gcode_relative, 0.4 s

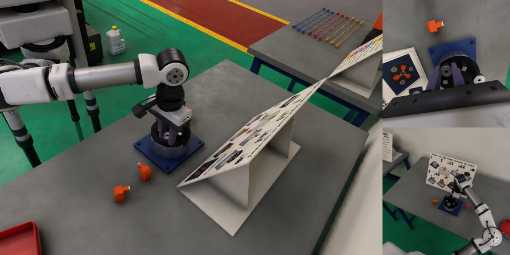R 721 101 942, 1 0 -100, -100 -8 0, 25. Base. Camera 1065 -232 1467, -44 55 -71, 70 70 12

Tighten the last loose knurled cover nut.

G91 G1 X0.5 Y-0.7 Z0.0 A-0.4 B0.3 C-13.3 S35.3
